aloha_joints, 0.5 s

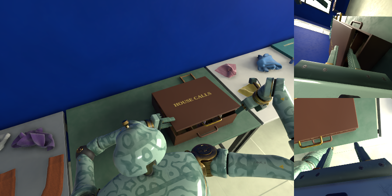R joints 79 137 -45 111 -93 109 -49, 267 -563 234, 25 0 -97, -1 -100 0, 64. L joints 84 5 -73 113 70 -45 -58, 391 -230 156, -4 -96 -26, -14 26 -95, 28. Torso joints 156. Base. Camera -30 48 924, 62 -22 -75, -38 -92 -5
[1.459, 0.089, -1.267, 1.970, 1.230, -0.777, -1.005, 0.25, 1.385, 2.394, -0.785, 1.933, -1.616, 1.902, -0.847, 0.58, 0.156, 0.000, 0.000, 0.000]

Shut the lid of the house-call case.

[1.395, 0.115, -1.290, 1.996, 1.137, -0.737, -1.066, 0.25, 1.385, 2.394, -0.785, 1.933, -1.616, 1.902, -0.846, 0.58, 0.156, 0.000, 0.000, 0.000]
